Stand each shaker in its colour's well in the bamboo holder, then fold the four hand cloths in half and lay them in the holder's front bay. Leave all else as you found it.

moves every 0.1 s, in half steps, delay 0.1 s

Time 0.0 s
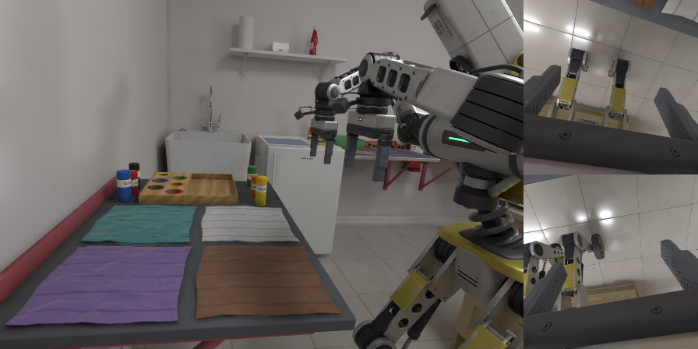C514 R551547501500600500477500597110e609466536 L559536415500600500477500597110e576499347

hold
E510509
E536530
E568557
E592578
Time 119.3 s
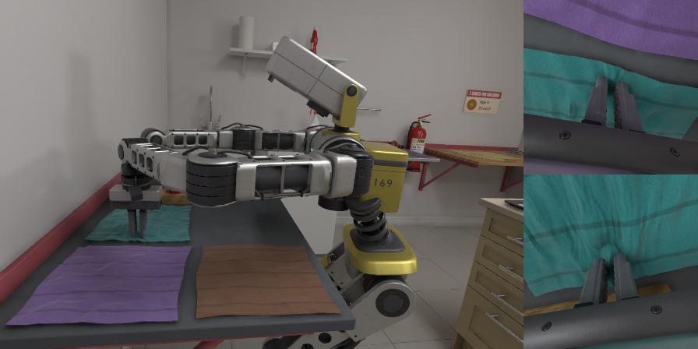C514 R423589471500600500401500485010e485535508 L430589423500600500401500485010e482534374

R498502502500500500495 L500502500500500500495
hold
hold
hold
R500502502502500500490
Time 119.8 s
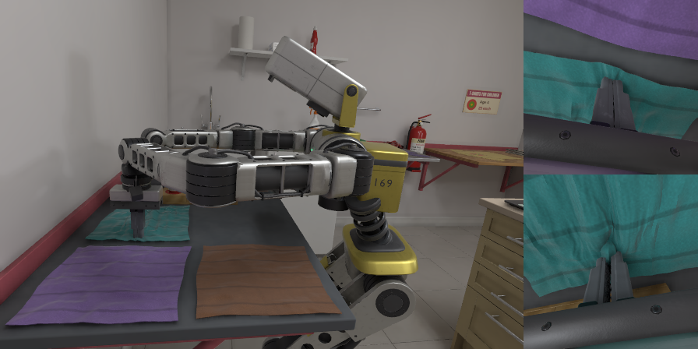C514 R422589471500600500401500485004e485535508 L430589423500600500401500486000e482534374

hold
hold
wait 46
L498496500
L498492500500500500512
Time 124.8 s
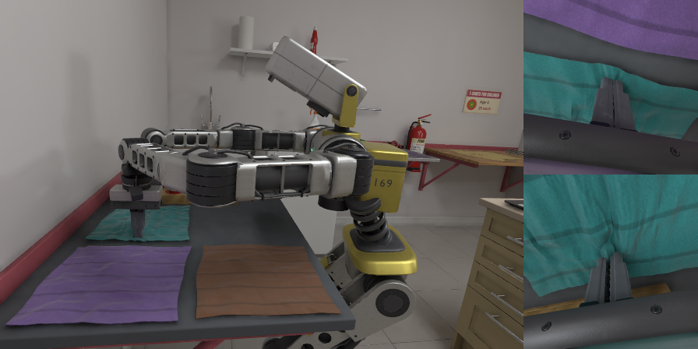C514 R422589471500600500401500485002e485535508 L430589423500600500401500485000e483534374

L500488500
L500488500500500500536
L500490500
L498492502500500500511
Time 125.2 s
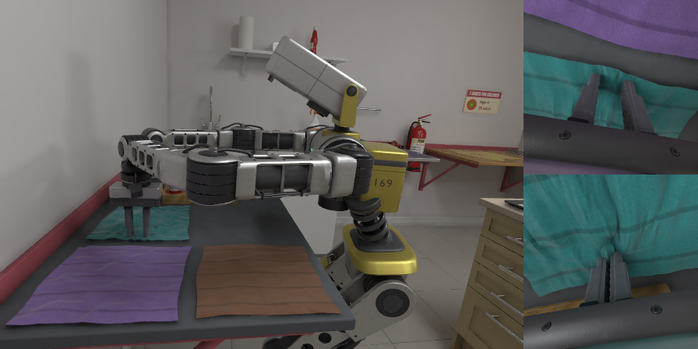C514 R422589471500600500401500485002e485535508 L430587423500600500401500485037e483533374

L500494502
L500496500
hold
hold
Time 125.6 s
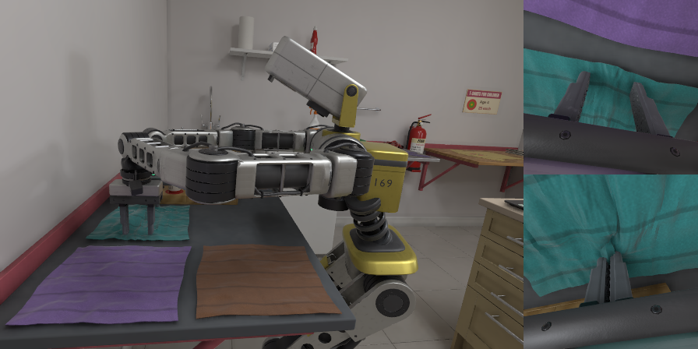C514 R422589471500600500401500485002e485535508 L430586423500600500401500485048e482532374

hold
L500502504
L499506506
L499510510
L501510510
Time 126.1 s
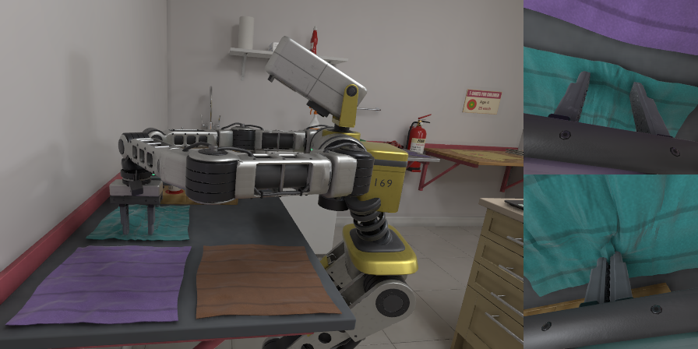C514 R422589471500600500401500485002e485535508 L429586424500600500401500485048e482533374

L501510508
L500510502
L500510500
L500508500
